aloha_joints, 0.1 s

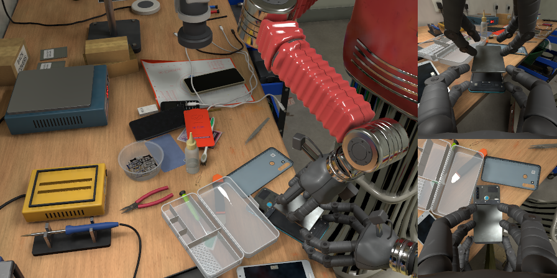R joints 98 -17 -102 73 -97 105 69, 459 106 789, 16 -44 -89, -94 -35 0, 35, tips 18 -26 147, 18 26 147, -18 31 147, -18 -31 147. L joints 0 40 -5 115 102 -56 22, 439 164 746, 33 -90 -29, -94 -34 0, 64, tips 18 40 146, 18 -39 147, -18 -41 147, -18 41 147. Torso joints 304. Camera 875 475 1452, -38 -62 -69, -85 52 -1
[-0.002, 0.695, -0.082, 2.013, 1.773, -0.972, 0.390, 0.50, 0.018, 0.040, 0.146, 0.018, -0.039, 0.147, -0.018, -0.041, 0.147, -0.018, 0.041, 0.147, 1.718, -0.295, -1.779, 1.278, -1.686, 1.826, 1.202, 0.28, 0.018, -0.026, 0.147, 0.018, 0.026, 0.147, -0.018, 0.031, 0.147, -0.018, -0.031, 0.147, 0.304]

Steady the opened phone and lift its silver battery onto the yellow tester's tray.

[-0.005, 0.698, -0.086, 2.004, 1.763, -0.974, 0.394, 0.50, 0.018, 0.040, 0.146, 0.018, -0.040, 0.147, -0.018, -0.002, 0.136, -0.018, 0.001, 0.136, 1.806, -0.282, -1.782, 1.298, -1.618, 1.826, 1.174, 0.28, 0.018, -0.026, 0.147, 0.018, 0.026, 0.147, -0.018, -0.007, 0.131, -0.018, 0.008, 0.131, 0.303]
